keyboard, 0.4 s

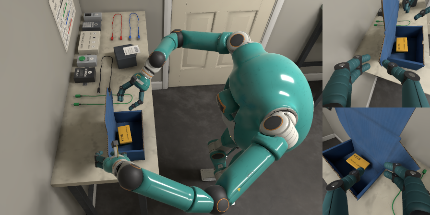R -149 891 736, -60 63 -50, -74 -19 64, 44, tips 0 -36 146, 12 26 147, -12 25 147. L -188 855 453, -46 63 63, 89 28 37, 26, tips 0 22 145, 12 -21 147, -12 -21 147. Base. Camera 1047, 1 78 62, 100 -1 0

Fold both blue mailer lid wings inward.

R> a13 r20 w52 i2 q16 j2 x18 thumb 0 6 -1 index 0 -4 -1 middle 0 -4 0 L> x1
